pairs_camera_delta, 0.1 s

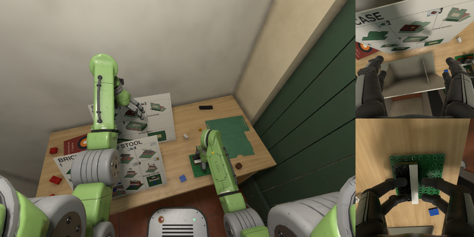R 138 228 842, 0 57 82, 19 81 -56, 26, tips 18 -22 131, 18 20 130, -18 21 130, -18 -22 131. L -234 -19 697, 0 57 82, 100 0 -1, 126, tips 18 74 147, 18 -74 147, -18 -74 147, -18 74 147. Base. Head 0 55. Camera 863, 0 -57 -82

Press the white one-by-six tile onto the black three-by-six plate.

R: position x=+0 y=-4 z=-6 rotation rx=-0.2 ry=+0.0 rz=+0.0 grip=+1 thumb thumb_x=+0 thumb_y=+0 thumb_z=+0 index index_x=+0 index_y=+0 index_z=+0 middle middle_x=+0 middle_y=+0 middle_z=+0 ring ring_x=+0 ring_y=+1 ring_z=-1 | L: position x=+0 y=+0 z=+0 | base forward=+0 left=+0 turn_left=+0.0 | head pan=+0.1 tilt=+0.0
